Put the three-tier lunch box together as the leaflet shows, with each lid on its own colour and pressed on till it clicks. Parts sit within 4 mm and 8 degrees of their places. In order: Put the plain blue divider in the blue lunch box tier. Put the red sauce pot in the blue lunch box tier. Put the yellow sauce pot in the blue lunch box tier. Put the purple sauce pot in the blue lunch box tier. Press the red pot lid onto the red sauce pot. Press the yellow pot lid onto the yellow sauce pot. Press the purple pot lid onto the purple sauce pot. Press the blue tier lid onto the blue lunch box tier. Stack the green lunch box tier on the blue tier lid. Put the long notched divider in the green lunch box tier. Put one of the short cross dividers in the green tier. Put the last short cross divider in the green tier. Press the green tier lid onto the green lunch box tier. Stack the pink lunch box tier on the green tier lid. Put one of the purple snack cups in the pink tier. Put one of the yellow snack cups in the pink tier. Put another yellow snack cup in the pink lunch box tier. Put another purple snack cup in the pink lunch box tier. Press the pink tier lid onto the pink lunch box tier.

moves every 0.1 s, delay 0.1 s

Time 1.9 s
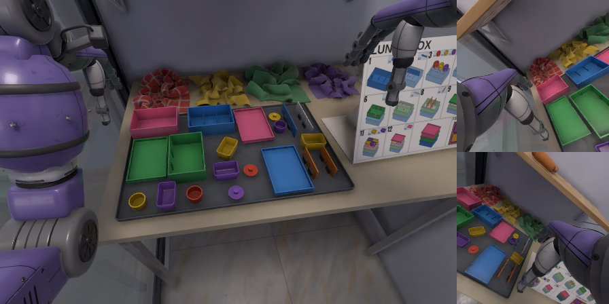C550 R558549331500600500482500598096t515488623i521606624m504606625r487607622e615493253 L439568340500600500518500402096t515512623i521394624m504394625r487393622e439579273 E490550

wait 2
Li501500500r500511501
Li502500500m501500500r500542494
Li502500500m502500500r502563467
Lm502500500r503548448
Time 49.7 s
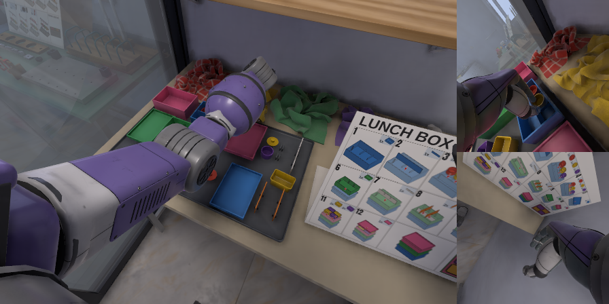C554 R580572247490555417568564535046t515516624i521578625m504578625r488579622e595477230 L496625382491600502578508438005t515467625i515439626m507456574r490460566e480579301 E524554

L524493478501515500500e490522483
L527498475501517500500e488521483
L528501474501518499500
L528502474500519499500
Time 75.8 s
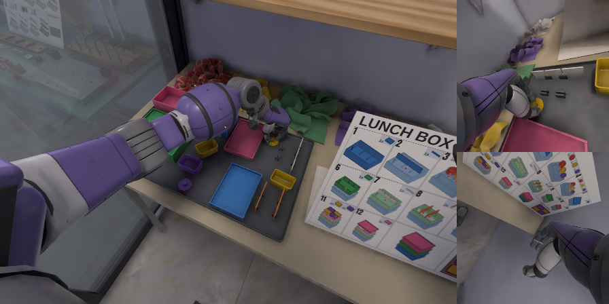C554 R580572247490555417568564535046t515516624i521578625m504578625r488579622e595477230 L536636361502600500403502476006t515468625i516438625m506456575r490460566e457579308 E524554

Lt500494500
Lt500494500i500506500
Lt500494499
Lt500496498i501506498
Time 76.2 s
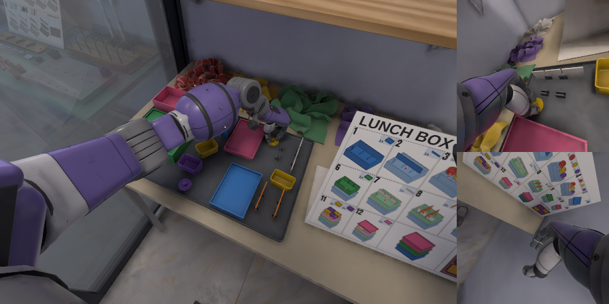C554 R580572247490555417568564535046t515516624i521578625m504578625r488579622e595477230 L536636361502600500403502476000t515464625i515440627m506456574r490460566e457579308 E524554

Lt501492497i502510497m500500497r500499498
Lr500500497
Li501508498m500500497r500500497
Lm500500497r500500497
hold
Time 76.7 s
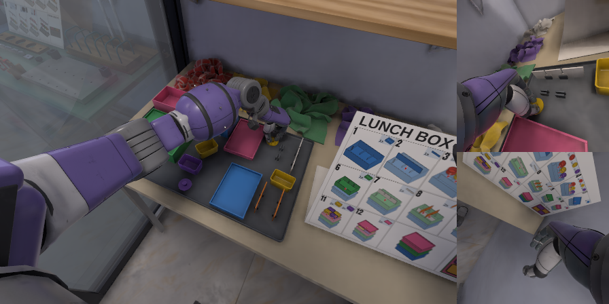C554 R580572247490555417568564535046t515516624i521578625m504578625r488579622e595477230 L536636361502600500403502475000t515464624i516442626m506456571r490460563e457579308 E524554

Lm500500497r500500497
L500498500
L499488501m500500497r500499498
L496479503t501494499i501506498
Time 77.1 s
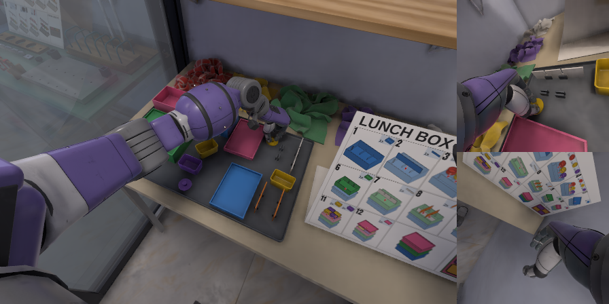C554 R580572247490555417568564535046t515516624i521578625m504578625r488579622e595477230 L535634361502600500403501475000t515464625i516442626m506456568r490459559e456579308 E524554

L487477508500499500500t501495499i501505498
L476481513500498500500m500500501r500500501
L466484518500497500500t501493498
L459487522500497500500
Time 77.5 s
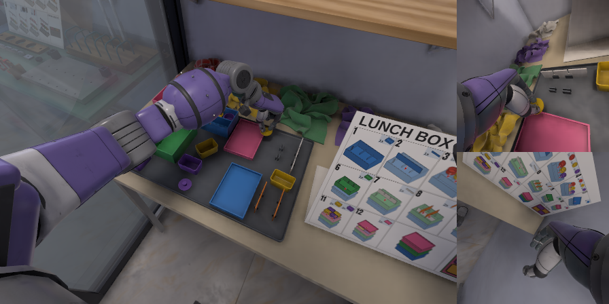C554 R580572247490555417568564535046t515516624i521578625m504578625r488579622e595477230 L526625366501600500404502473001t515464625i516442626m506456567r490459560e449576310 E524554

L455488525500497500500e474488505
L454490524500496500500
L454492525500496500500
L454494525499497500500
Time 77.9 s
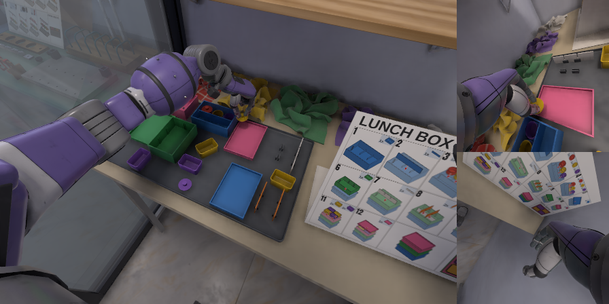C554 R580572247490555417568564535046t515516624i521578625m504578625r488579622e595477230 L505621377502600501406502467000t515464625i516441626m506456568r490459560e438571312 E524554

L457496523500497500500
L462500520500497500500
L473507515500497501500
L484509509
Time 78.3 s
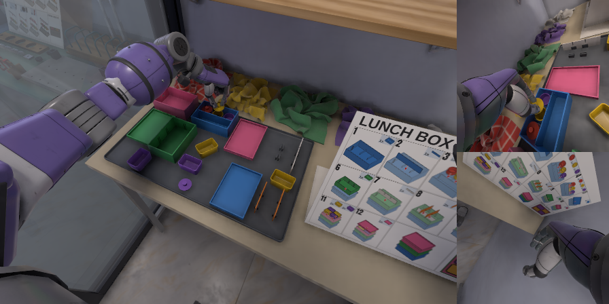C554 R580572247490555417568564535046t515516624i521578625m504578625r488579622e595477230 L489621386502600500407502463000t515464625i516441626m506456568r490459560e435568313 E524554

L493506504
hold
hold
L502496500500502500500
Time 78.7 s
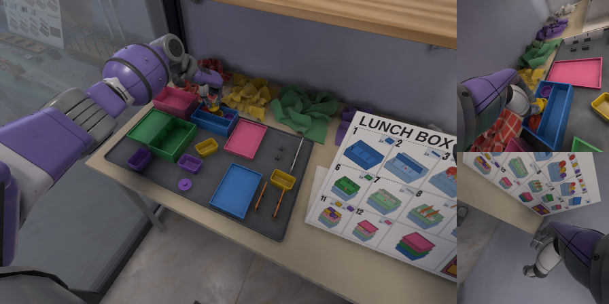C554 R580572247490555417568564535046t515516624i521578625m504578625r488579622e595477230 L487622387501600500407501463000t515464625i516441626m506456568r490459560e436568313 E524554

L504493501499505500500
L506495502499507500500
L507500501499507500500
L506504500499506500500
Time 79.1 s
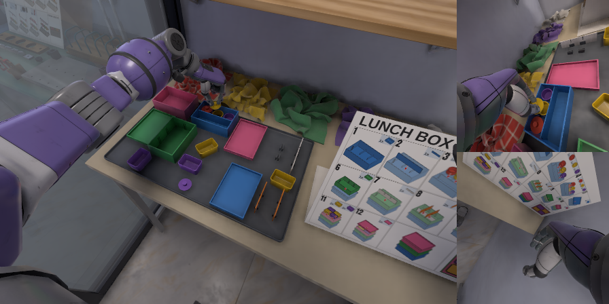C554 R580572247490555417568564535046t515516624i521578625m504578625r488579622e595477230 L490621388501600499404501472000t515464625i516441626m506456568r490459560e440565316 E524554

L503506500499504500500
L501504500
L501501500500501500500
hold
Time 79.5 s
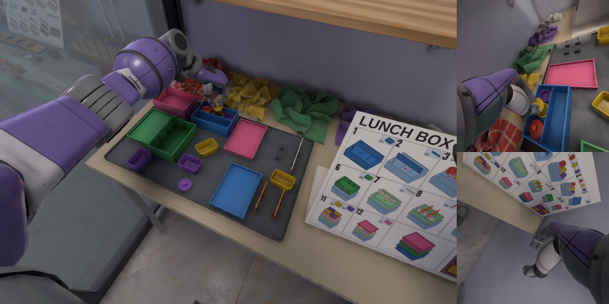C554 R580572247490555417568564535046t515516624i521578625m504578625r488579622e595477230 L490622388501600498403501476000t515464625i516441626m506456568r490459560e444564317 E524554

hold
L500505501
L500511501
L501513501501500500500
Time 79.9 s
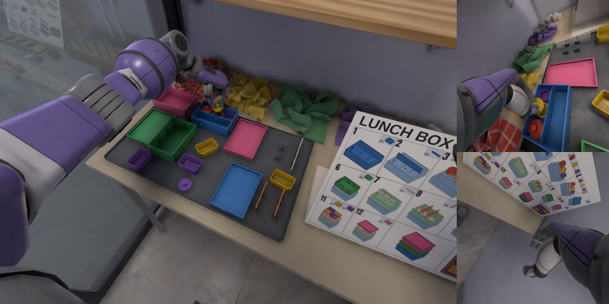C554 R580572247490555417568564535046t515516624i521578625m504578625r488579622e595477230 L491625388501600498403501476000t515464625i516441626m506456568r490459560e445564317 E524554

L500512500
L499509499
L500506499
L500505500
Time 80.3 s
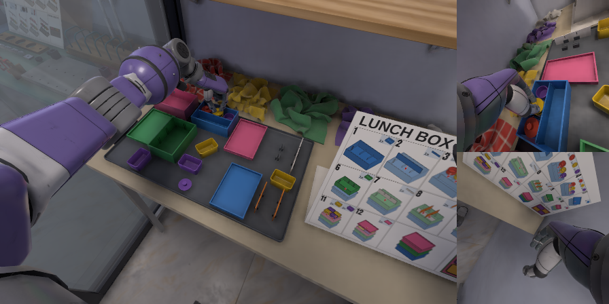C554 R580572247490555417568564535046t515516624i521578625m504578625r488579622e595477230 L490629388501600499403501476000t515464625i516441626m506456568r490459560e447565317 E524554

L500506500
L500505500
L500505500
L500506500
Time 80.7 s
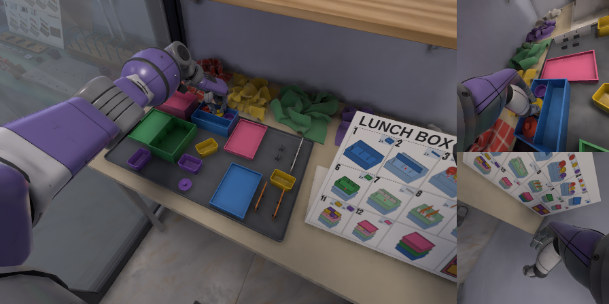C554 R580572247490555417568564535046t515516624i521578625m504578625r488579622e595477230 L491630388502600499403501476000t516464625i516442626m506456568r490459560e448565317 E524554

L500507500
L499507500
Lt500493498i501506498
L499503499t500492498i501507498m500500499
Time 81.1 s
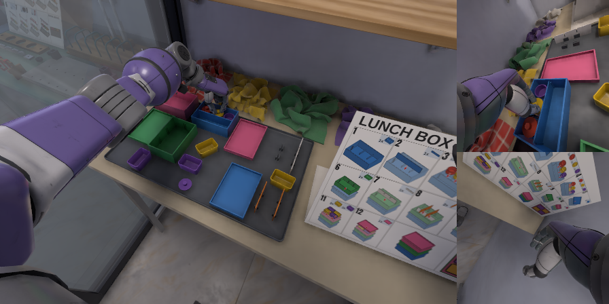C554 R580572247490555417568564535046t515516624i521578625m504578625r488579622e595477230 L491630388502600499403501476000t516464625i516442626m506456568r490459560e449565318 E524554

L499500499r500499499
L500499499m500500498
L500499499i501508498
Lt501494498i501507498r500500499
